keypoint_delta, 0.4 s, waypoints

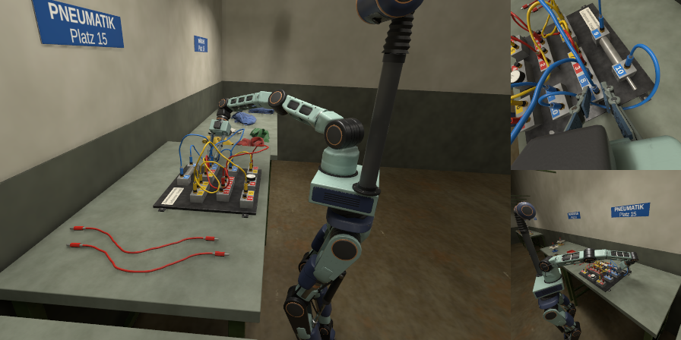R -195 474 1339, -18 77 -61, -96 1 29, 26. Base. Camera 1445, 2 38 93, 100 -4 0

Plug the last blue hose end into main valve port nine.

R501502500505500499496500501 B500500500
